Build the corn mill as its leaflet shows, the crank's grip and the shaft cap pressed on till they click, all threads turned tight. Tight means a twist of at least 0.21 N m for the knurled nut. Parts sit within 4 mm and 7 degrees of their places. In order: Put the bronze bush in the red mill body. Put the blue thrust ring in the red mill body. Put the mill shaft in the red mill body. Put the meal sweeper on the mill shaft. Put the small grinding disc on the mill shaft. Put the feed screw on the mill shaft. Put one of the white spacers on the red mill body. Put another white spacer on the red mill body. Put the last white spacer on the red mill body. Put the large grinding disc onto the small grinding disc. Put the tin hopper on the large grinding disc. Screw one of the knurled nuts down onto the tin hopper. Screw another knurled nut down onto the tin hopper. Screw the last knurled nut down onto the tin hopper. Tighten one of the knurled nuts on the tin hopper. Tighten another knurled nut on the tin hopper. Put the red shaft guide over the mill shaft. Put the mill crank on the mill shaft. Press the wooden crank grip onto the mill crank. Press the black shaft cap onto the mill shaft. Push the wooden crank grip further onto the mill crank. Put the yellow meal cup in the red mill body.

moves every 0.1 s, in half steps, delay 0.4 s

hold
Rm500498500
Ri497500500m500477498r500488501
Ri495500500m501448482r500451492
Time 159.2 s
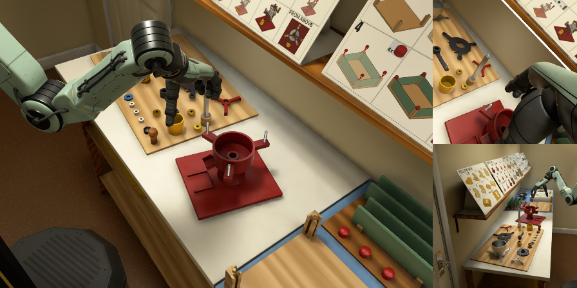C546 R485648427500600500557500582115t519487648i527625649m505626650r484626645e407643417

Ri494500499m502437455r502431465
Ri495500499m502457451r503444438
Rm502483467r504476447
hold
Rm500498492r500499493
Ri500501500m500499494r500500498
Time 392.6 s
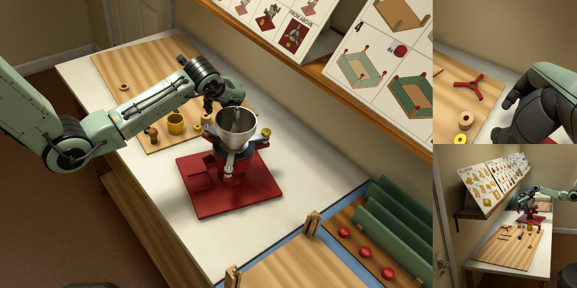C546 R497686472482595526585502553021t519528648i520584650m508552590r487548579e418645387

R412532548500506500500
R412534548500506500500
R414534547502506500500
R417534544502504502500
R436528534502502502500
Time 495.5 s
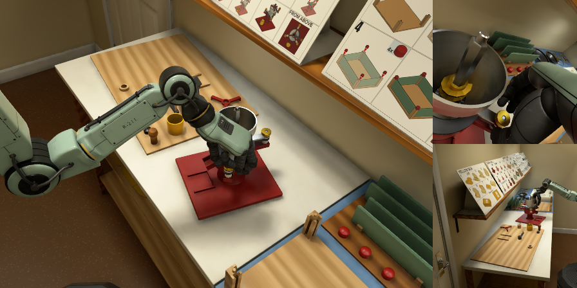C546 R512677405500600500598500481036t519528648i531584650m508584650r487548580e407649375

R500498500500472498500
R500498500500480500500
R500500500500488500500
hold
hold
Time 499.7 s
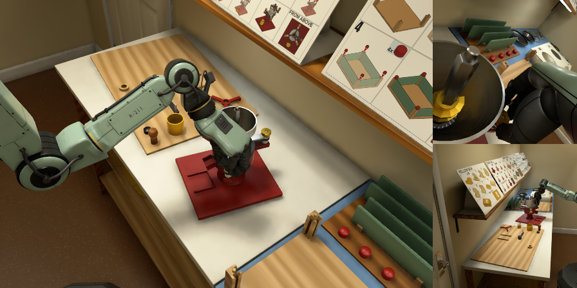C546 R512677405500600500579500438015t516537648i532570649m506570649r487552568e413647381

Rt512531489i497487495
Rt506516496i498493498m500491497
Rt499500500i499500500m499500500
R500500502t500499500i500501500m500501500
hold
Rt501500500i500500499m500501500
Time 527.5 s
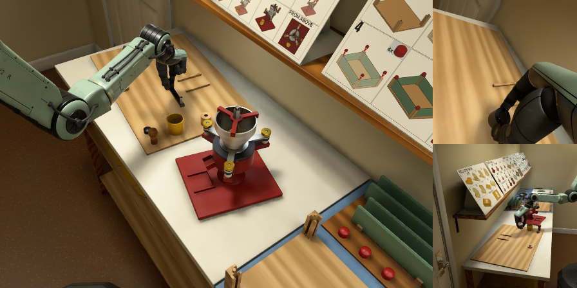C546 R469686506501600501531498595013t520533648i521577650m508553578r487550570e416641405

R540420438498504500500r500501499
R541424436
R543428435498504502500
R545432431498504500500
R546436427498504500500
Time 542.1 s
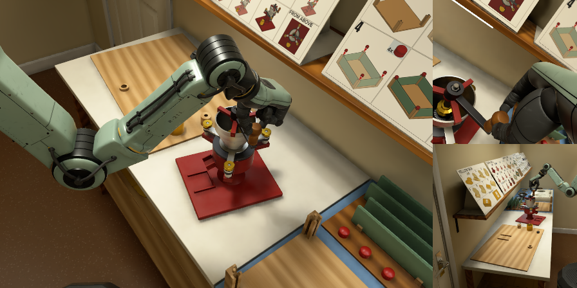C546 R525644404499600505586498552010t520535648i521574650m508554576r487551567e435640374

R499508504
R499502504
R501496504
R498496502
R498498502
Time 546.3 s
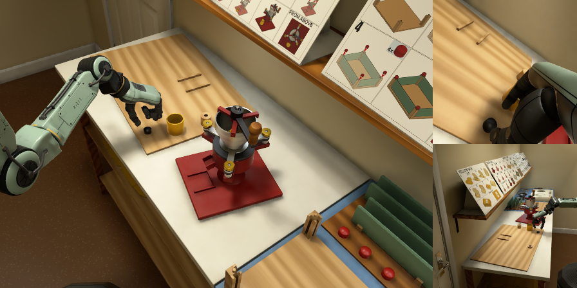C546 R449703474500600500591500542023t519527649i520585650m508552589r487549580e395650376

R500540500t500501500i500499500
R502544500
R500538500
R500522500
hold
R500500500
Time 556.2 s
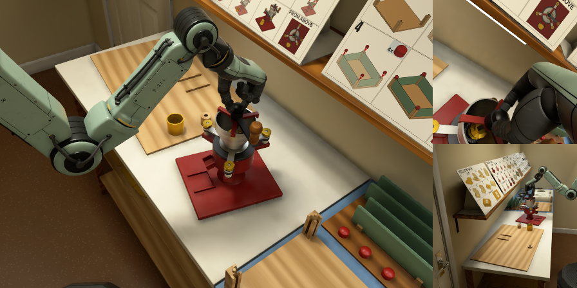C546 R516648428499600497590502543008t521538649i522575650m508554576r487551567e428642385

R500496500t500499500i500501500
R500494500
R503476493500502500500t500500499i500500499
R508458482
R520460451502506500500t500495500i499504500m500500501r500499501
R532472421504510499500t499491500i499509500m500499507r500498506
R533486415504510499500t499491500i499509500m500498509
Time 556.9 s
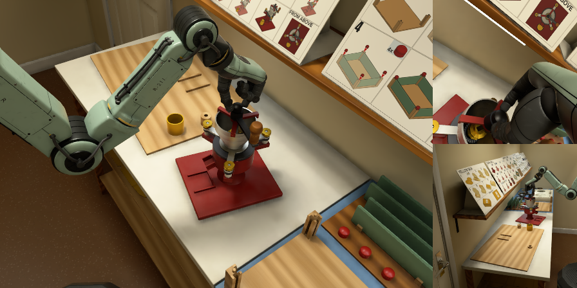C546 R516644427499600497591502542010t521536648i521577650m508554576r487551567e430642385

R529496424504510499500t499494500i499505500m500499509r500499507
R521506446m500500506r500499507
R512516469500504500500m499501504
R505524487
R502526498r500500501
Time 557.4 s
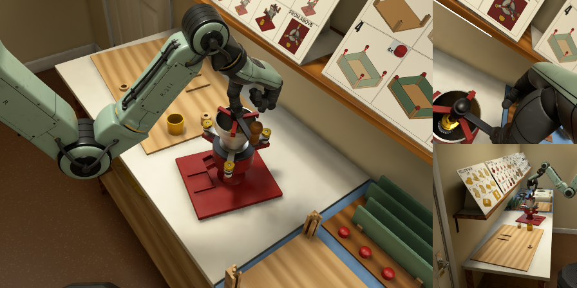C546 R524640407500600501594500534024t520526648i520587650m508552586r487549575e435640379

R500518500m500500501
hold
hold
hold
hold
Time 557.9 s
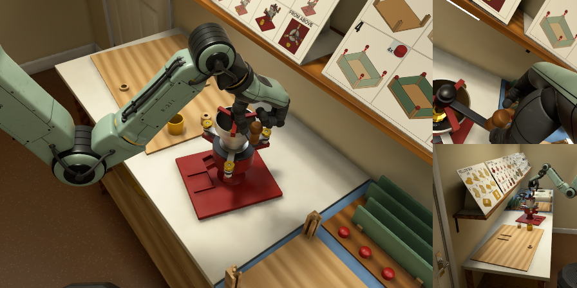C546 R525645405500600500594500533025t520525648i520587650m508552589r487548579e433641377

hold
Rt500503500i500498500
Rt500504500i500496500
Rt500504500
Rt500504500i500496500
Ri500496500
Rt499503500i500496500
Rt499503500i500496500
Rt499504500i500496500
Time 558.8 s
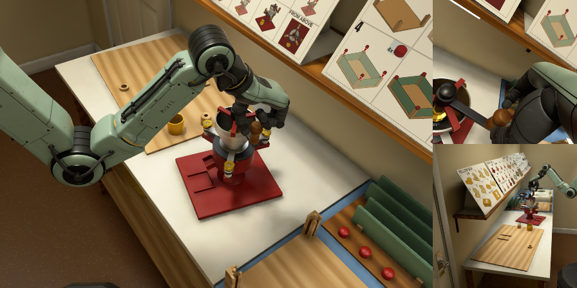C546 R525645405500600500594500533019t520530648i520584650m508552589r487548579e433641377

Rt500499500i499500500
Rt500503499i500497499m500500499r500500499
Rt501508498i501493498m500500496r500500497
Rt501510498i501491498r500500496
R498500500m500500496r500500496
R494500499t501509498i501491498m500500496r500500497
R494500499m500500496r500500497
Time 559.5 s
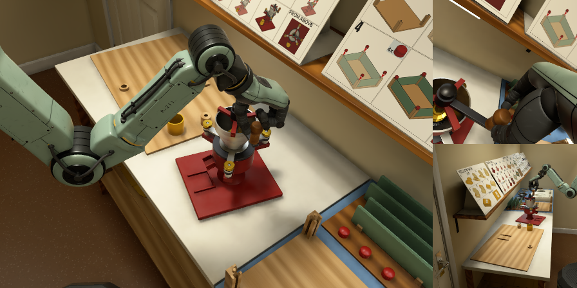C546 R525645405500600500594500533014t519533648i520579650m508552588r487548578e433641377

Rm500500496r500501497
R498500500m500500496r500501497
Rt500509498m500500496r500501497
hold
Rm500501498r500501498
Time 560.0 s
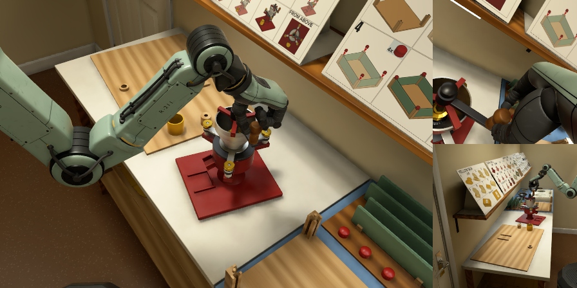C546 R524645405500600500594500533013t520534648i520579650m508553581r487549572e432642377

hold
R498498502m500501499r500501498
hold
R498500500
hold
hold
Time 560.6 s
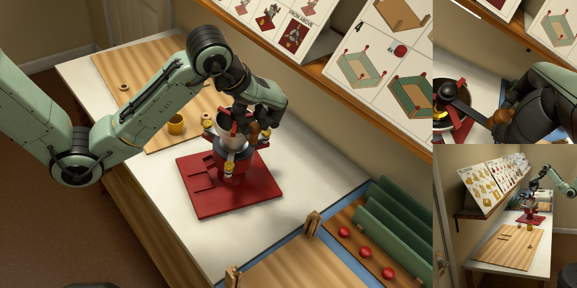C546 R524645405500600500594500533013t520534648i520579650m508553576r487551568e432642377

Rt500507499i501493499
R500498500t500502500i500498500
Rt500499500i500500499
R500496500i500500499
Rt500499500i500501500
R498492502t500499500
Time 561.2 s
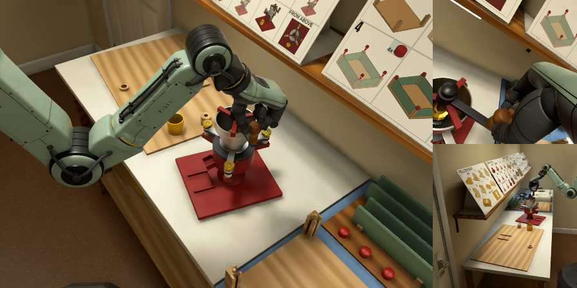C546 R524644405500600500594500533015t520533649i520580650m508554576r487551567e432642377

R497476505500502500500t500497500i500503500
R490460512502504500500t500493500i499506500m500499504r500499504
R472460539504514501500t500490500i499510500m500500507r500499506
R451470566509526502500t500489500i500511500m500500507r500499508
R438486581511532504500t500488500i500511500m500500507r500499507
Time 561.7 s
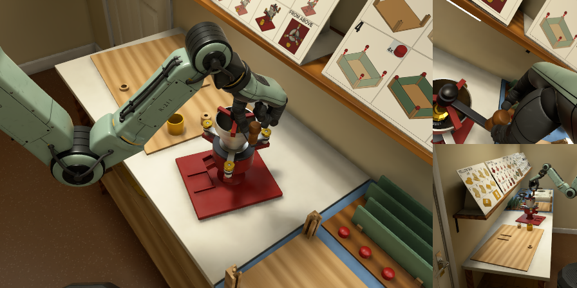C546 R524642405500600500594500533018t520531649i520582650m508554576r487551567e434641377

R434500586511532504500t500491500i500508500m500499506r500499506
R436514583511532502500t500494500m500499505
R437526579513532501500
R441538576513530501500
R444550573510526500500
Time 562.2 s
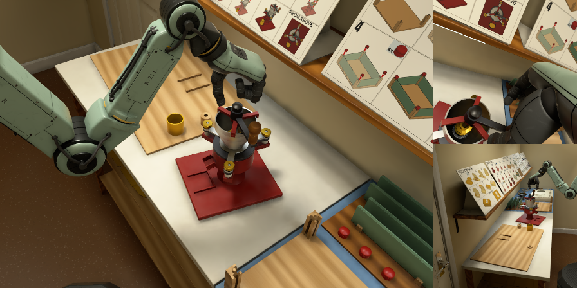C546 R511635423500600509600499510041t519515649i519598650m508553587r487549578e429642386

R447562569510526500500
R451568566510524498500
R454574561510522498500
R455578557508522498500
R456580554508522498500
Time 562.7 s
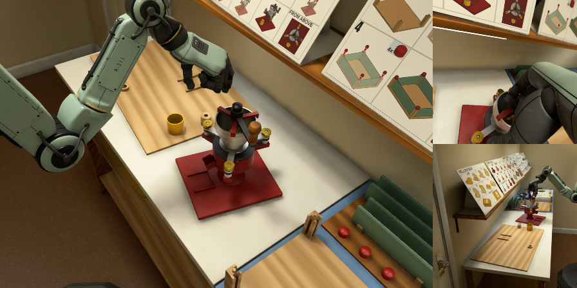C546 R495647444504598519598500481044t520512649i519599650m508552589r487549579e413646389

R458582554508520498500
R460584552508520498500
R460586552508520498500
R460584552507518496500
R461578547507518496500
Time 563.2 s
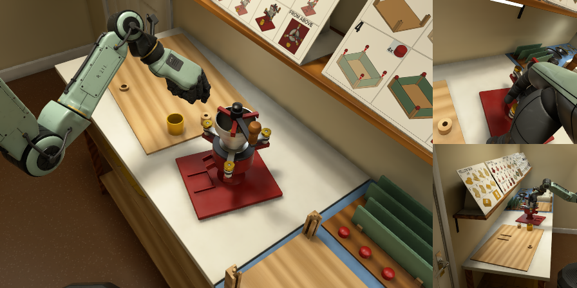C546 R483669461511596524592499460044t520512649i519599650m508552589r487549579e404648388

R469564537506514499500
R481546525504510499500
R490524510
hold
hold
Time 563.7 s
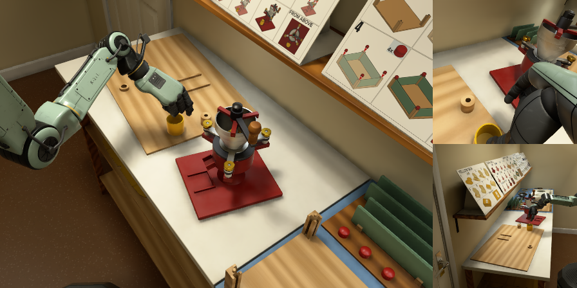C546 R472691474519594527583499445044t520512649i519599650m508552589r487549579e402647393

hold
R500520502
R500542502
R500546500502500500500
R500538500
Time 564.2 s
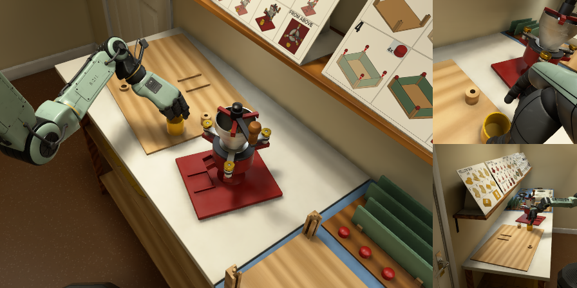C546 R471695476520594528582500443044t520512649i519599650m508552589r487549579e402647394

R500522500
hold
hold
hold
hold
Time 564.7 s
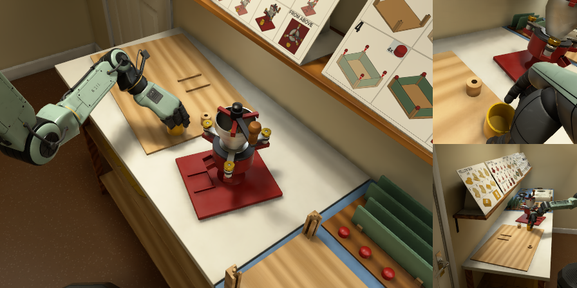C546 R471704476520594528582500443044t520512649i519599650m508552589r487549579e402647394

Rt500505500i500496500
Rt500506500i500495500
Rt500506500i500495500
Rt500504500i500495500
Rt500504500i500495500
Rt500504500i500495500
Rt500501500i500498500
Rt500507499i501492499m500500498r500500498
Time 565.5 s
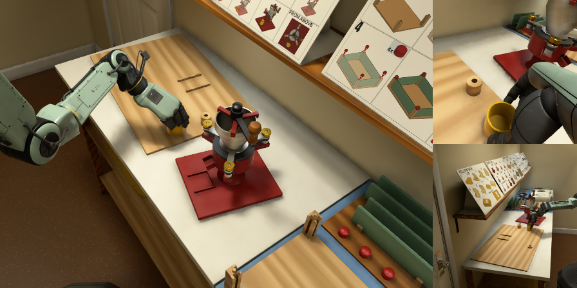C546 R471704476520594528582500443035t520519649i519593650m508552589r487549579e402647394

Rt501513498i502487498m500500496r500500496
Rt501515498i502485498
R501490494t501516498i502484498m500500496r500500497
R504474481m500500496r500500497
R508462459m500500496r500500497
R512456432t501516497m500500496r500501497
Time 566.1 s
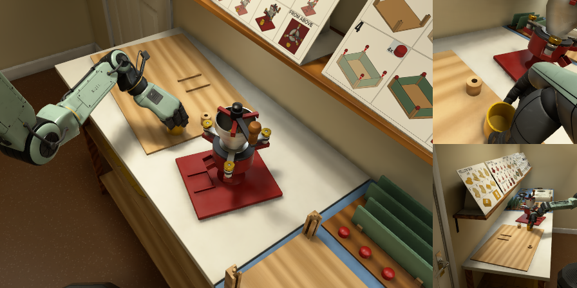C546 R471704476520594528582500443031t519521649i520590650m508552586r487549576e402647394

R516458413m500500496r500501497
R517464408
R519472406i502484497m500501497r500501497
R518484404
R518500402
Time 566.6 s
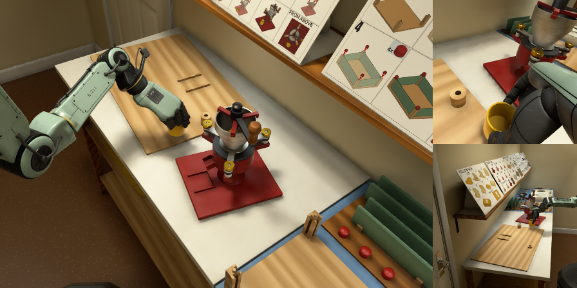C546 R474693459519594529582501443031t520521649i520591650m508552579r487550571e398649382

R518514402m500501499r499501499
R518524404
R517532408
R514532423
R509528445
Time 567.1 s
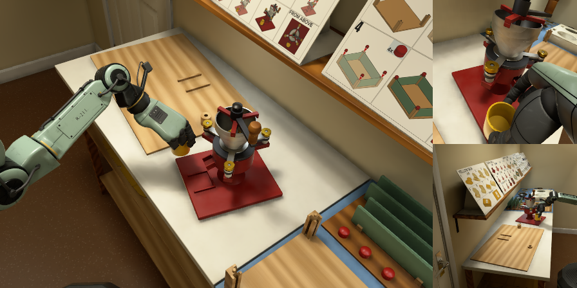C546 R479692435519594529582501443032t520521649i520590650m508554576r486551568e389650365

R505520468
hold
hold
R500502500
hold
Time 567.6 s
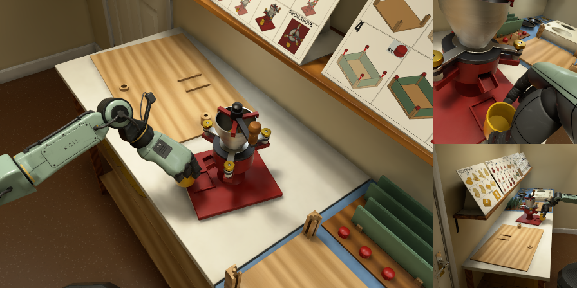C546 R482699416519594529582501443032t520521649i520590650m508554576r486552568e379649358

R500500500
R506504501
R515514503
R522516508
R526508509
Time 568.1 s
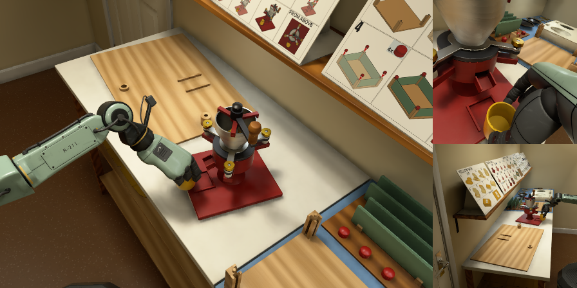C546 R482699416519594528582500443032t520521649i520590650m508554576r486552568e379649358

R529500510
R527500511
R526500509
R522502506
R515502505
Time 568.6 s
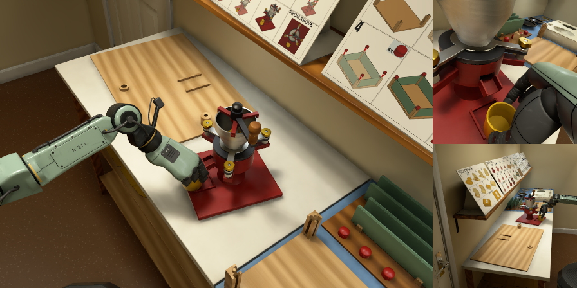C546 R488702418519594528582500443032t520521649i520590650m508554576r486552568e383650362

hold
hold
hold
hold
Rt501508499i501492499
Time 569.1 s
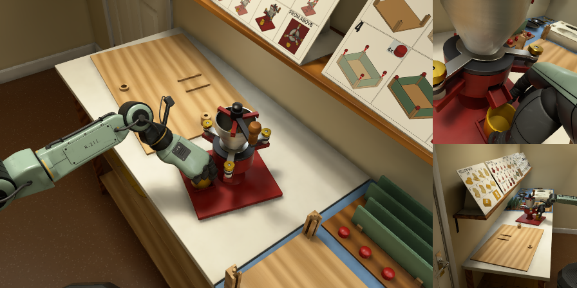C546 R493702420519594528582500443032t519521649i520590650m508554576r486552568e387650365

Rt499500500i500499500
R500498500t500499500i500501500
hold
R500498500t500499500i500501500
R500496500i500501500
R500488500t500495500i500505500m500500501r500500501
R500480500t500493500i500508500m500499506r500498505
R500470500t500491500i500510500m500498509r501497508
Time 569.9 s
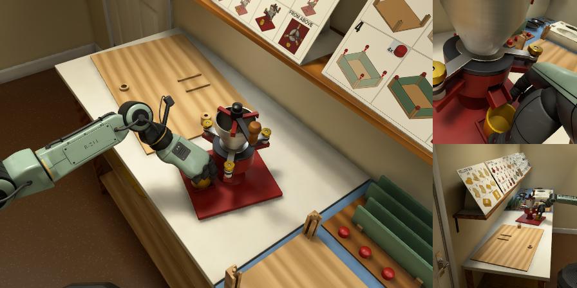C546 R493702420519594528582500443035t519519649i520592650m508554576r486552568e387650365

R498458500t500493500i500508500m500498509r501498508
R491438498m500500507r500499506
R483424496r500500504
R476422493
R473426489m500500501
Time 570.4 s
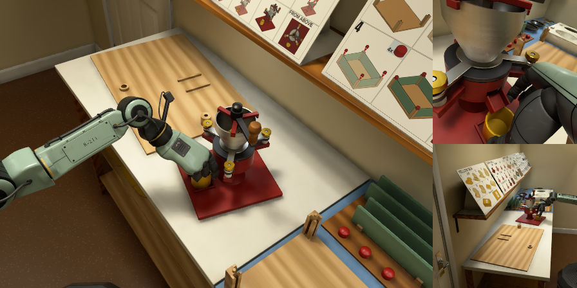C546 R493695420520594528582500443050t519509649i520603650m508552585r487549575e387650365

R478442492
R485460495
R493480497
hold
hold
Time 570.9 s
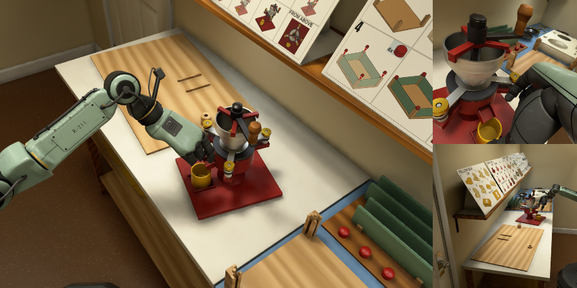C546 R487675418520594528582500443052t519507649i520605650m508552589r487549579e386650364

hold
R483500508
R463500518
R446500526
R437500530
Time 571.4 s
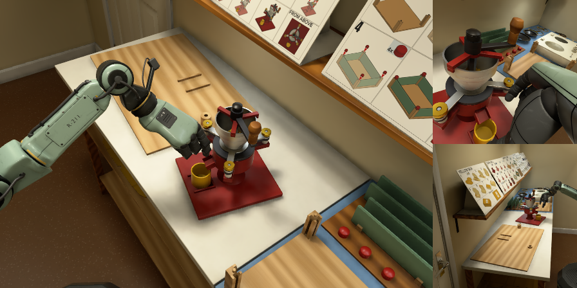C546 R486673418520594528582500443052t519507649i520605650m508552589r487549579e386650364

R446500526
R463500518
R481502508
hold
hold
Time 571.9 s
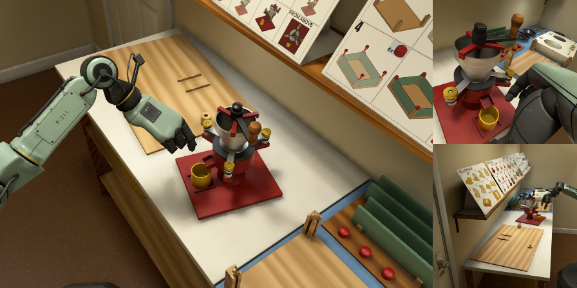C546 R473672424520594528582499443052t519507649i520605650m508552589r487549579e384650358

hold
hold
hold
hold
hold
